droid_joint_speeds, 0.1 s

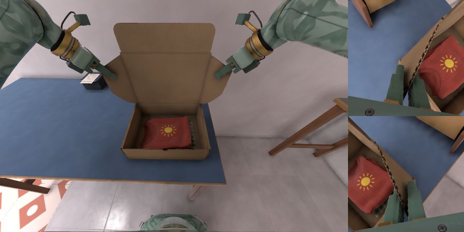R joints 114 51 -87 104 119 -77 28, 568 -163 1074, 38 44 -82, 75 -66 0, 7. L joints 84 51 -46 102 120 -105 30, 569 229 1072, 38 -43 -82, -75 -66 0, 9. Torso joints 259. Base. Head 0 49. Camera 178 0 1291, 66 0 -75, 0 -100 0

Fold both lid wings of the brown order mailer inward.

[0.10, -0.01, -0.10, 0.20, -0.27, 0.02, 0.61, 0.93, 0.03, 0.04, -0.07, 0.23, -0.23, 0.08, 0.45, 0.92, 0.000, 0.000, 0.000, 0.00, 0.00, 0.00]
